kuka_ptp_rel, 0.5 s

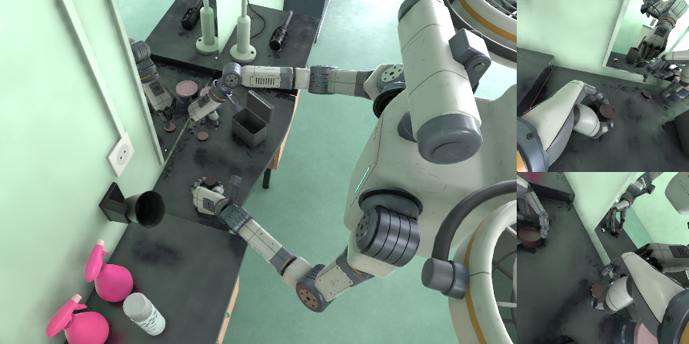R joints 44 35 -41 65 64 -55 -25, 562 -207 58, 0 -1 -100, 82 58 -1, 34, tips 15 13 124, 15 80 125, 6 43 74, -10 40 66, -21 39 59. L joints 9 9 -31 82 25 -24 52, 481 -44 19, 17 -79 -59, -98 -21 0, 30, tips 15 -24 124, 24 -69 125, 6 -69 125, -10 -43 56, -22 -42 51. Torso joints 591. Camera 228 479 973, 11 -54 -84, -96 -28 5

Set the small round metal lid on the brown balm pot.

R: PTP_REL {A1 0.02, A2 -0.15, A3 0.17, A4 -1.17, A5 -1.69, A6 1.13, A7 2.47}
R: GRIP(32.2)
R: SET_thumb({thumb_x -0.1, thumb_y 1.9, thumb_z 0.0})
R: SET_index({index_x 0.1, index_y -2.8, index_z -0.7})
L: GRIP(15.1)
